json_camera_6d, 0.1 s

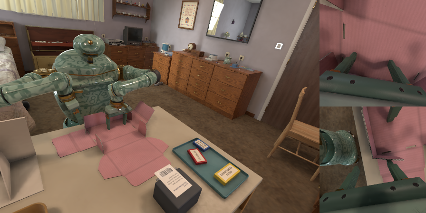R -414 59 845, 7 80 60, 66 42 -63, 75. L -240 101 929, -13 89 45, -74 21 -64, 86. Base. Camera 550, 13 -89 -45
{"right": {"position": [-0.414, 0.059, 0.845], "rotation": [0.752, -0.436, 0.494, 0.656, 0.417, -0.630], "gripper": 0.075}, "left": {"position": [-0.240, 0.101, 0.929], "rotation": [0.659, 0.413, -0.628, -0.741, 0.214, -0.637], "gripper": 0.086}, "base": [0.000, 0.000, 0.000]}

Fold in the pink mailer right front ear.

{"right": {"position": [-0.399, 0.062, 0.856], "rotation": [0.752, -0.445, 0.486, 0.655, 0.420, -0.628], "gripper": 0.070}, "left": {"position": [-0.241, 0.110, 0.932], "rotation": [0.657, 0.418, -0.628, -0.743, 0.216, -0.634], "gripper": 0.086}, "base": [0.000, 0.000, 0.000]}
